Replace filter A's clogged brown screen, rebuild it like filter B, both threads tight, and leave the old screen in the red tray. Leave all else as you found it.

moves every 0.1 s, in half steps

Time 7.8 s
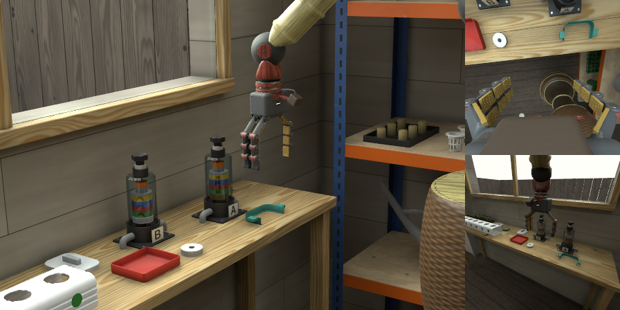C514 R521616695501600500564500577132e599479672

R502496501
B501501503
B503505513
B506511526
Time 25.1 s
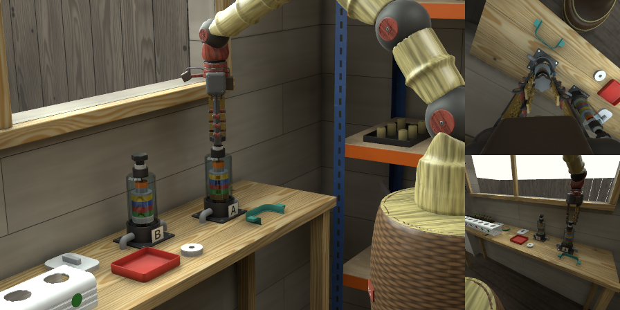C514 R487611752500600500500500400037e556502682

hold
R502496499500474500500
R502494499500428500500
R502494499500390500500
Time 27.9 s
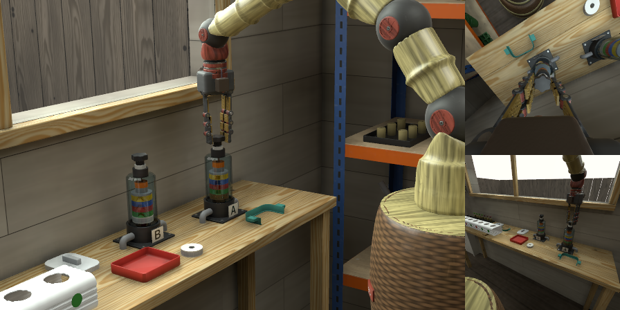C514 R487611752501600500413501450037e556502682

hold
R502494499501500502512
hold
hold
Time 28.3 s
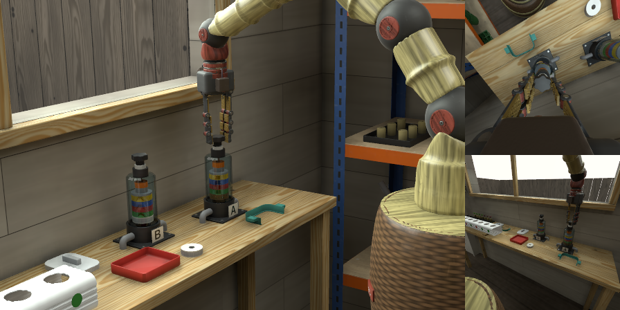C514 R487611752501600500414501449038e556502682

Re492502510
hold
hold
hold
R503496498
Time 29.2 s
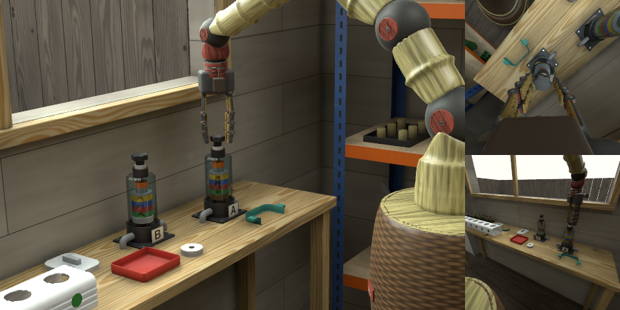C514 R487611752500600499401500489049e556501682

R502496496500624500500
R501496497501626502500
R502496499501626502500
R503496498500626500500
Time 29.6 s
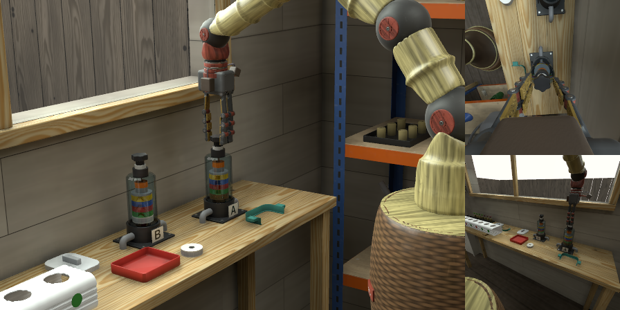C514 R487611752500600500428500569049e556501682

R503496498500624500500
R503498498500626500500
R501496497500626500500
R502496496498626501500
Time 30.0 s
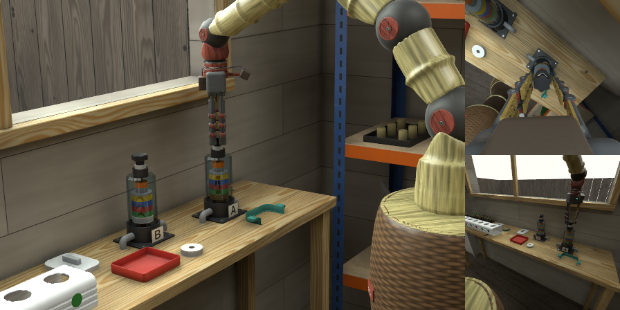C514 R487611752500600500507500600049e556501682

R502496496498624501500
R503496498500624500500
R502496499500626500500
R503496498501626502500
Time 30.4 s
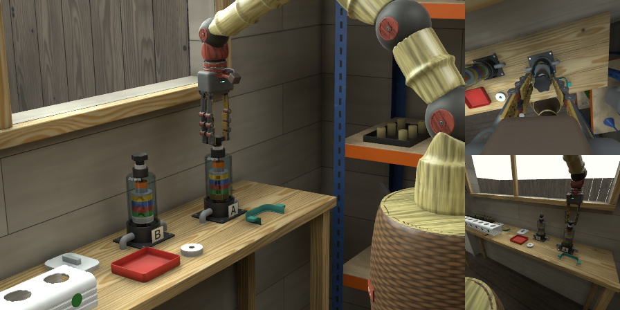C514 R487611752500600499581500559049e556502682

R503496498501626502500
R503496498500626500500
R501496497498626501500
R501496497500624500500
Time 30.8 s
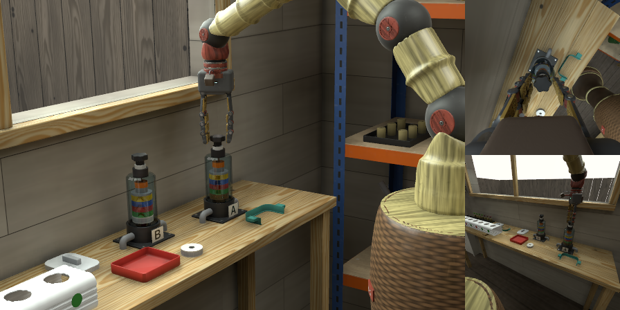C514 R487611752500600499597500476049e556502682

R503496498501624502500
R502496496501624502500
R503496498501626502500
R501494497500626500500
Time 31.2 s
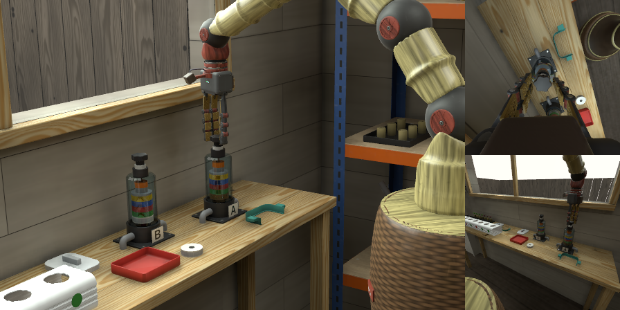C514 R487611752500600500544500410049e556501682

R502496499498618501500
R501496497498576501500
R503496498500532500500
hold
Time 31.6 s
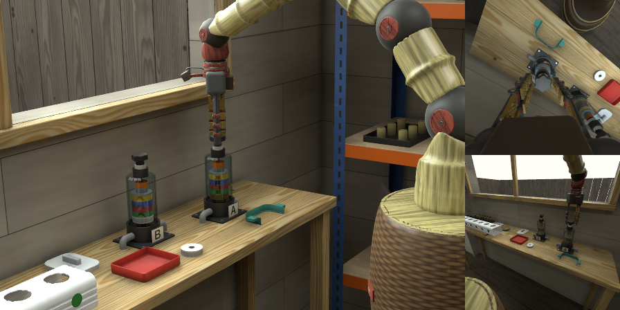C514 R487611752500600499500499400049e556502682

hold
hold
R503496498501500502478
hold
hold
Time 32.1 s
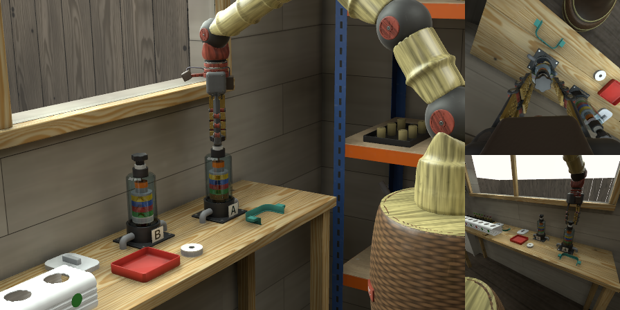C514 R487611752500600500500500400049e556501682

R501496497
hold
hold
hold
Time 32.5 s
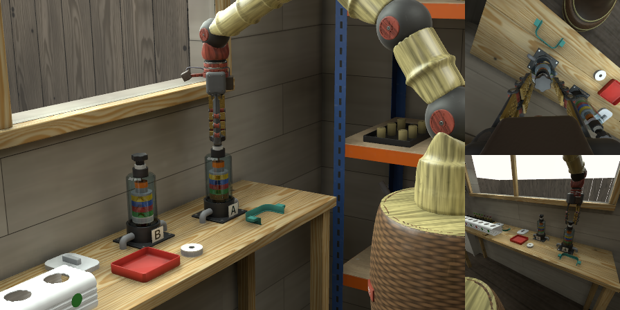C514 R487611752500600500500500400049e556501682

hold
hold
hold
hold
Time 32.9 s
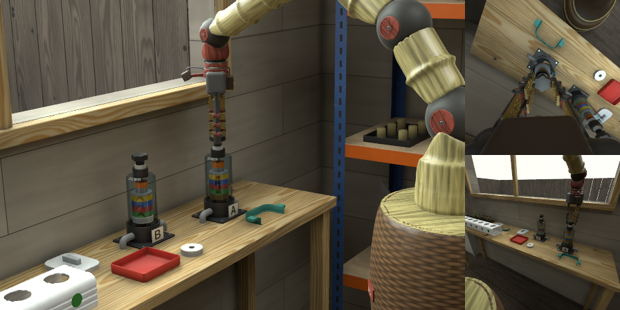C514 R487611752500600500500500400038e556501682

hold
hold
hold
R502496499500474500500
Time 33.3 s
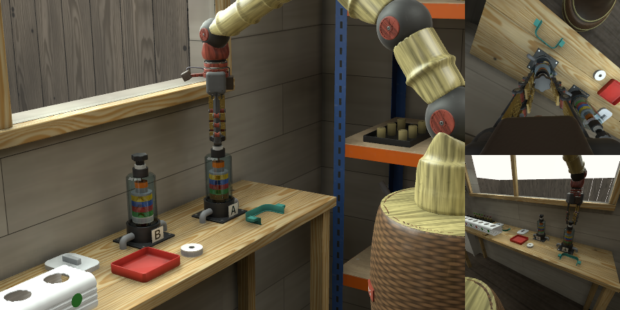C514 R487611752500600500501500400037e556501682

R502496499500426500500
R502496499502390499500
R502496499502376499500
R502496499502374499500
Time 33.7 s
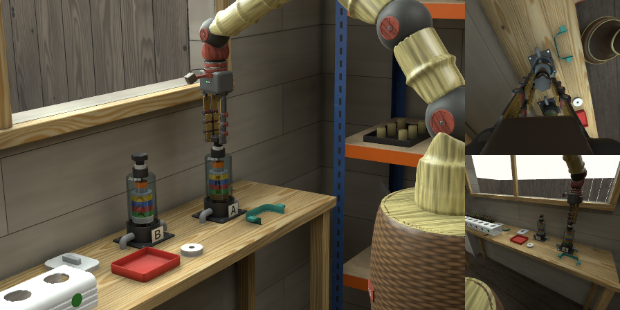C514 R487611752500600500568500426037e556502682

R503496501502372499500
R503496501502372499500
R503496501502374499500
R502496499502374499500
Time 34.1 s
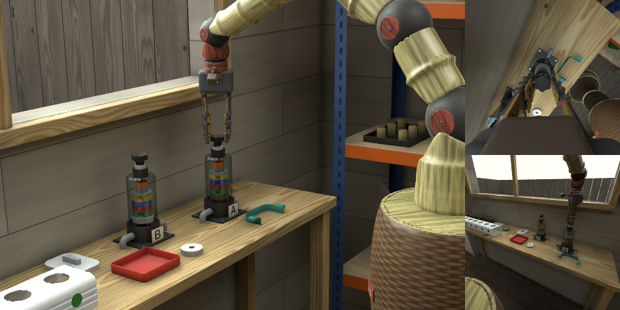C514 R487611752500600499600500505037e556502682

R502496499502374499500
R502496499502372499500
R502496499502372499500
R502496499503374501500
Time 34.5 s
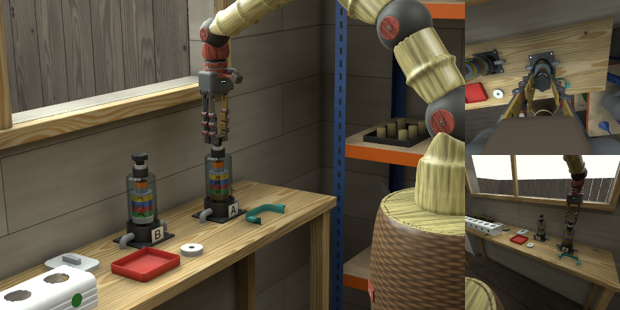C514 R487611752500600499560501580037e556502682

R502496499503374501500
R502496499503374501500
R502496499503372501500
R502496499503372501500
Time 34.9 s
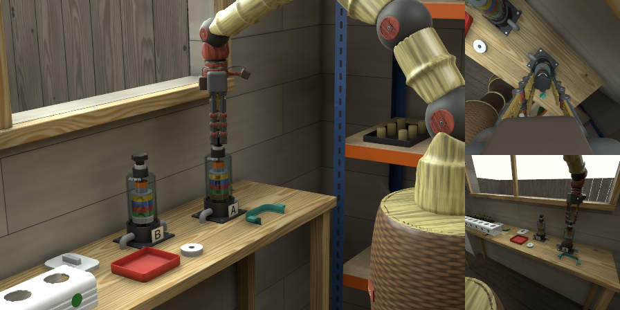C514 R487611752500600499478501597037e556502682

R502496499503374501500
R502496499503374501500
R502494499503374501500
R502494499503374501500
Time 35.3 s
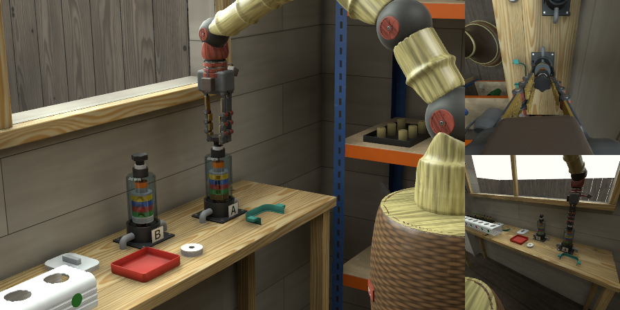C514 R487611752501600499411501545037e556502682

R502492499501374502500
R502492499501374502500
R502490499501374502500
R502490499501400502500
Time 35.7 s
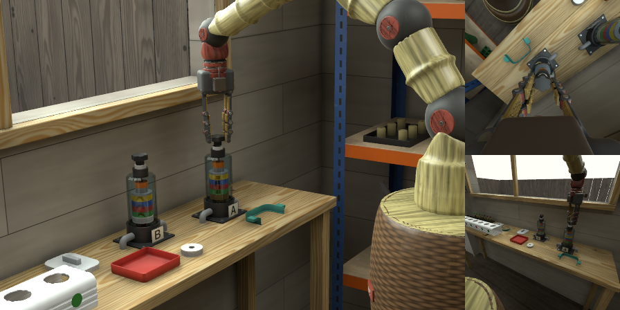C514 R487611752501600499408500461037e556502682

R502490499501448502500
R502490499501484502500
hold
hold
R503496498500500500500
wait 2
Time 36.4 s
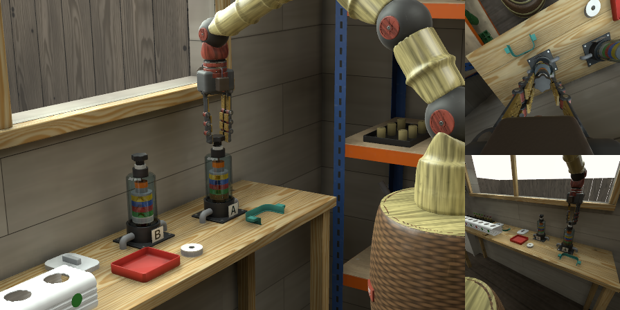C514 R487611752501600499414500449037e556502682

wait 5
R503496498500500500512
hold
hold
hold
hold
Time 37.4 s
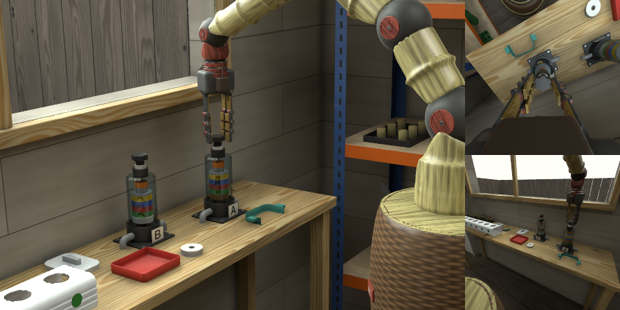C514 R487611752501600499414500449044e556502682

R501496497
hold
hold
hold
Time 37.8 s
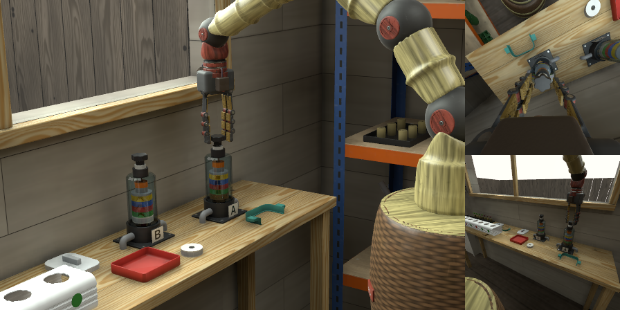C514 R487611752501600499414500449049e556502682

R503496498501530502500
R503496498501576502500
R503496498501610502500
R502496496501622502500
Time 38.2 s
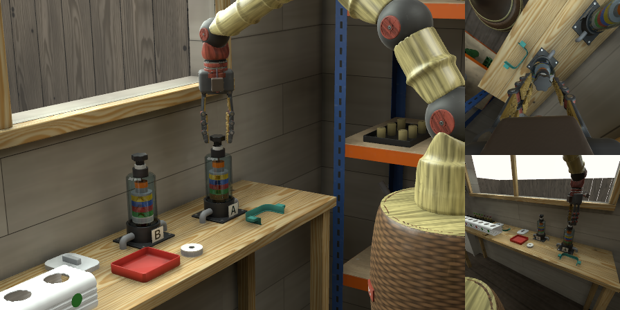C514 R487611752500600500400500500049e556502682

R501496497500624500500
R501494497500626500500
R502494499500626500500
R503496498501626502500
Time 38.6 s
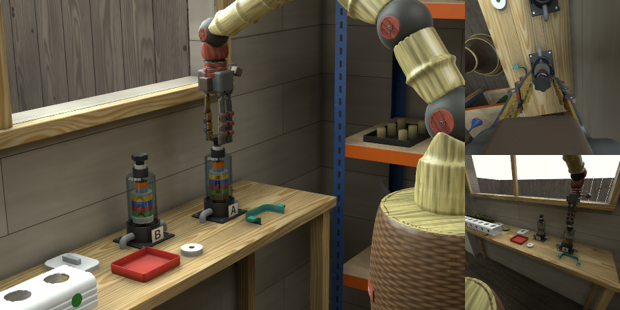C514 R487611752500600500436500577049e556502681

R503496498499624503500
R503496498499624503500
R503496498500626500500
R502496496500626500500
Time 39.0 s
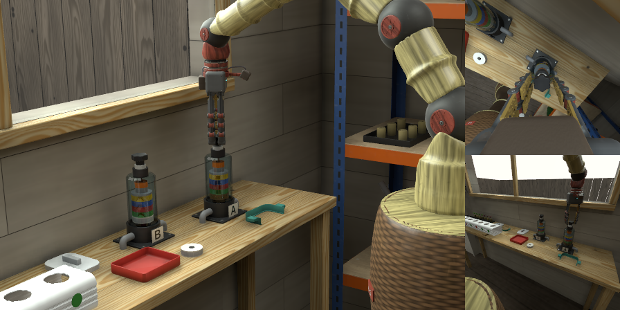C514 R487611752500600500518500598049e556502681

R501496497500626500500
R501496497498624501500
R503496498498624501500
R503496498501626502500
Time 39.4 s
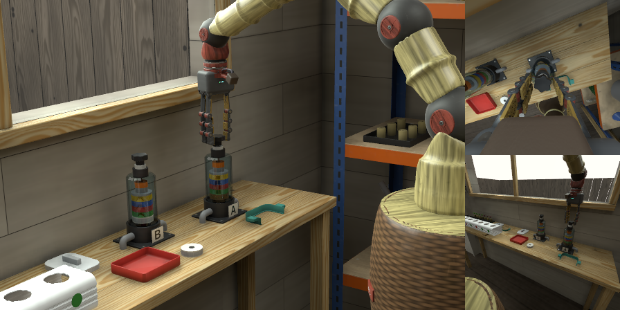C514 R487611752500600499586500550049e556502682

R503494498501626502500
R502494496500626500500
R503496498498626501500
R502498499498626501500
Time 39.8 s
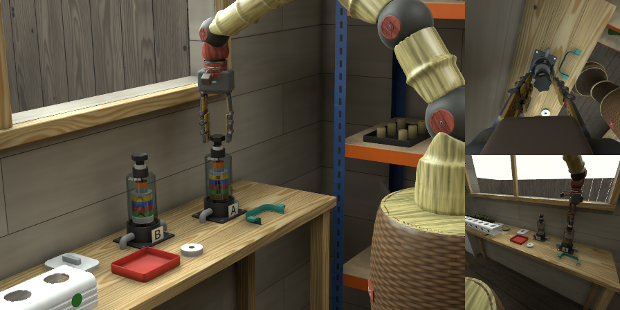C514 R487611752500600500594500465049e556502681

R502496499501624502500
R502496496500624500500
R502496496500626500500
R502496496500626500500
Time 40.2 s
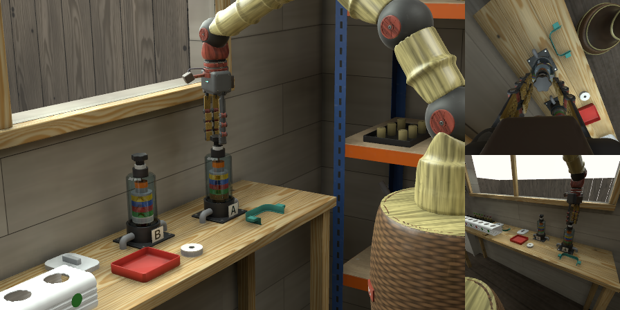C514 R487611752500600500534499406049e556502682

R502496499501600502500
R501496497501552502500
hold
hold
R503496498500500500500
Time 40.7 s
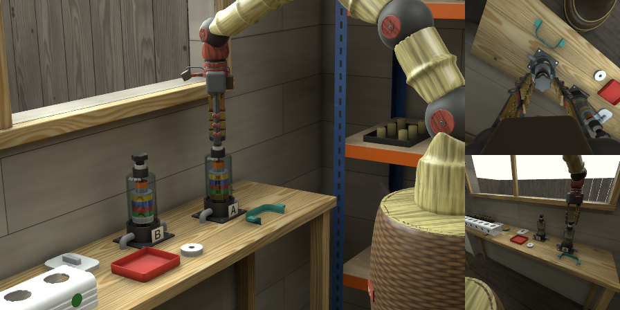C514 R487611752500600500501500400049e556502681

hold
hold
R503496498500500500478
hold
hold
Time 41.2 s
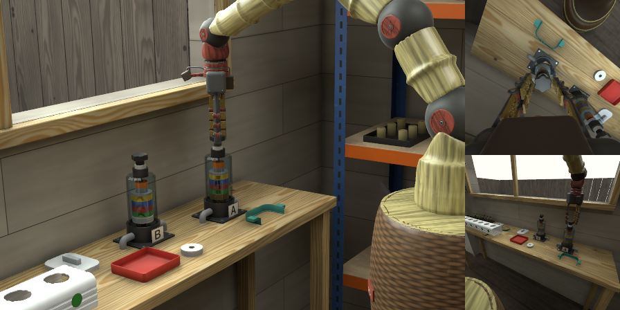C514 R487611752500600500500500400048e556502681

hold
hold
hold
hold
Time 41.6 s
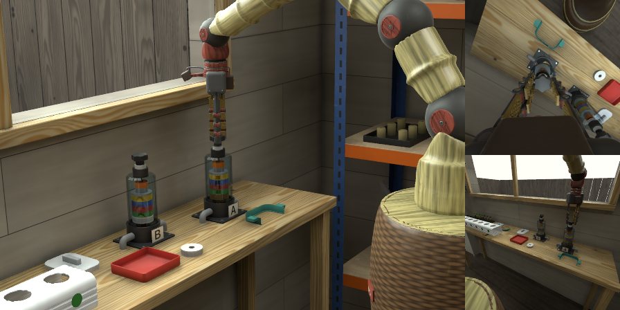C514 R487611752500600500500500400037e556502681

hold
R502496499501492502500
R502494499500452500500
R502494499500406500500
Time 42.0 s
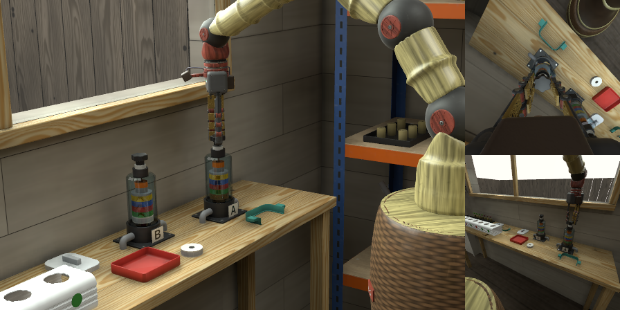C514 R487611752500600499521499402037e556502682

R502494499502380499500
R502494499500374500500
R502494499500374500500
R502494499500374500500
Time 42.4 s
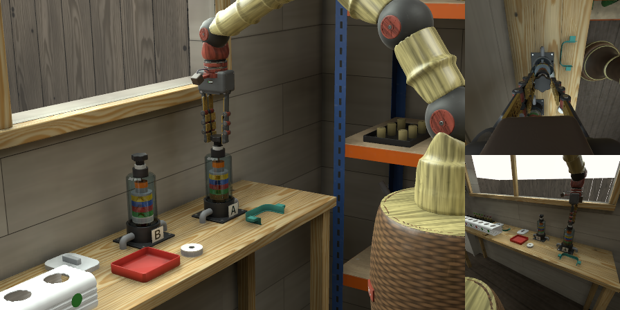C514 R487611752500600499588500453036e556502682

R502494499502374499500
R502494499502374499500
R503494498500374500500
R503494498500374500500
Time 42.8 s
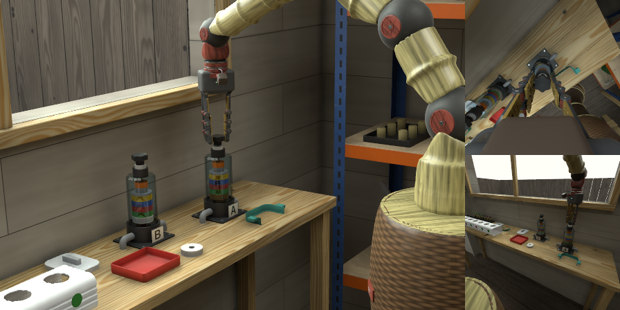C514 R487611752500600499593500537036e556502682

R503494498502374499500
R503494498502374499500
R503494498502376499500
R503494498502376499500
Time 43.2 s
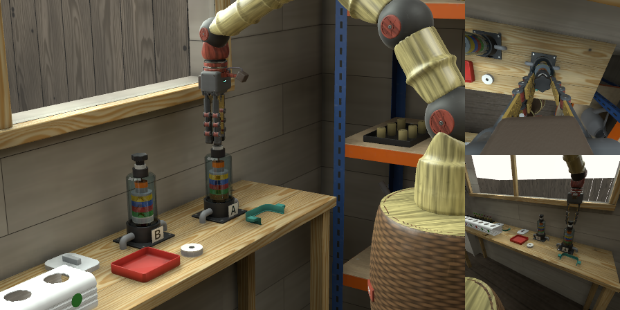C514 R487611752500600499532501595036e556502681

R503494498502374499500
R503494498502374499500
R503494498502374499500
R503494498503374501500
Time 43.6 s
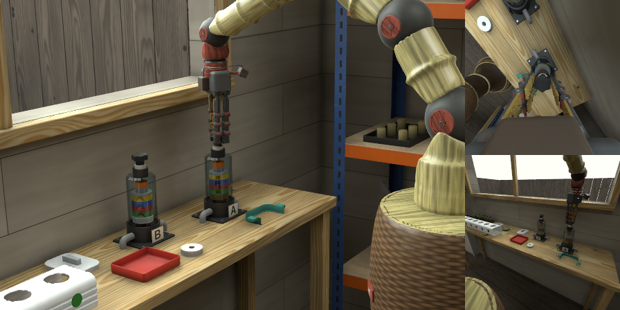C514 R487611752500600499447501585036e556502681

R502494499503374501500
R502494499503374501500
R502492499503374501500
R502492499503374501500
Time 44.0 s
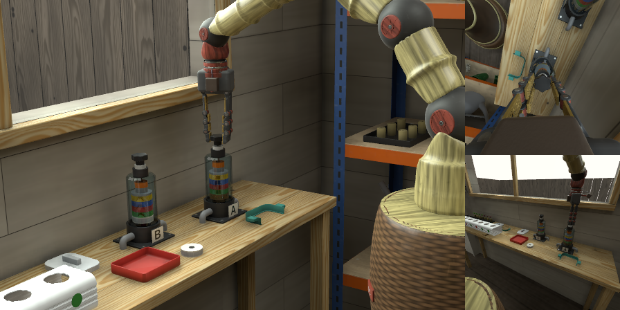C514 R487611752500600499401500514036e556502681

R502490499503374501500
R502490499501382502500
R502490499500422500500
hold
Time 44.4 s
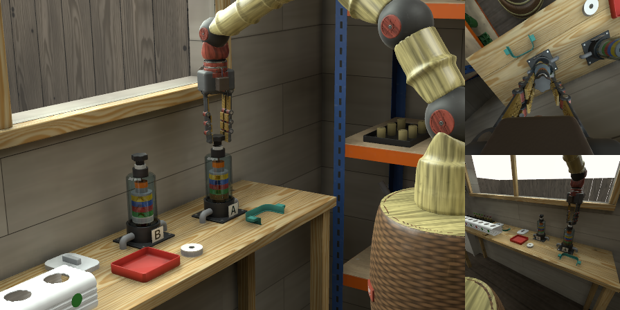C514 R487611752500600499414500450036e556502681

hold
hold
R502496496500500500500
hold
hold
hold
R503496498500500500512
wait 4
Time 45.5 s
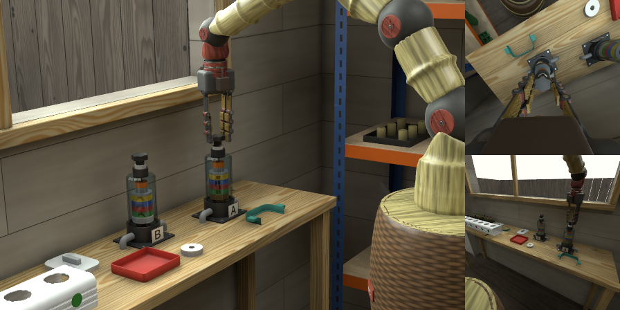C514 R487611752500600499414500449039e556502681

hold
hold
hold
hold
hold
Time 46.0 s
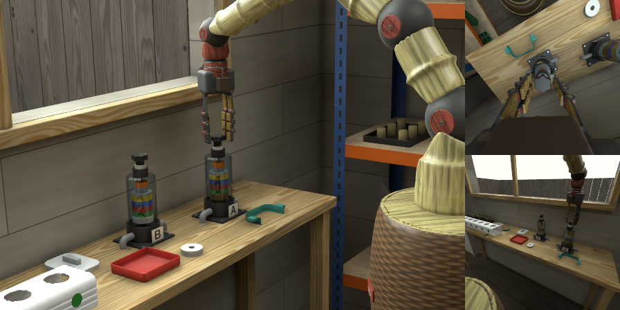C514 R487611752500600499414500449049e556502681

R501496497501518502500
R501496497501564502500
R502494499501604502500
R503494498500622500500
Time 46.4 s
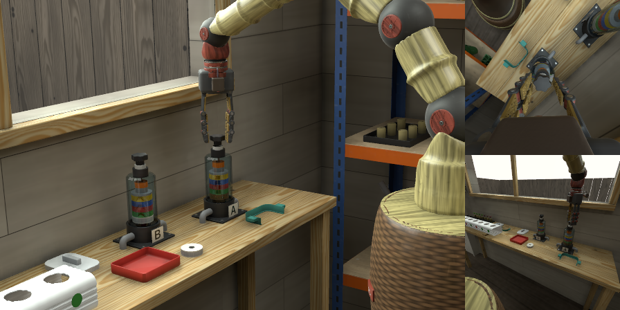C514 R487611752500600500400500496049e556502681

R503496498500624500500
R502498496500626500500
R502496499500626500500
R502494499500626500500
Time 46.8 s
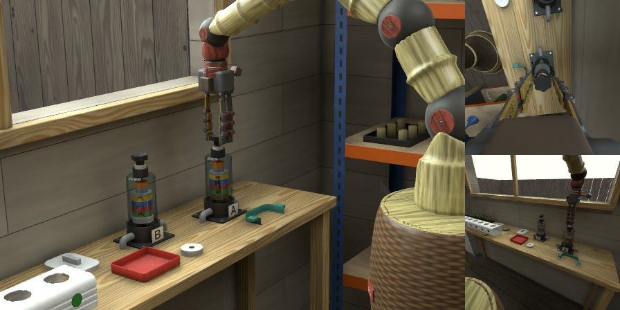C514 R487611752500600500433500574049e556502681

R502496499501626502500
R502496496501626502500
R502496496498624501500
R503494498498624501500
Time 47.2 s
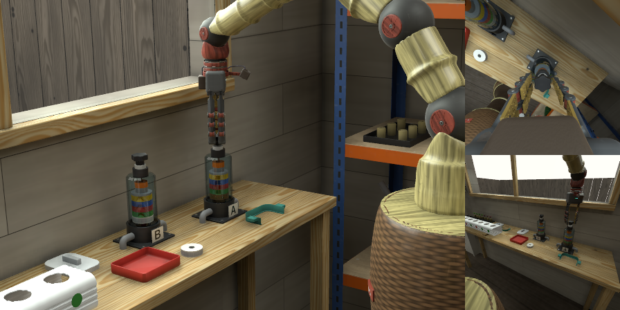C514 R487610752500600500513500599049e556502681

R503498498500626500500
R503496498500626500500
R502496496501626502500
R502494499501626502500
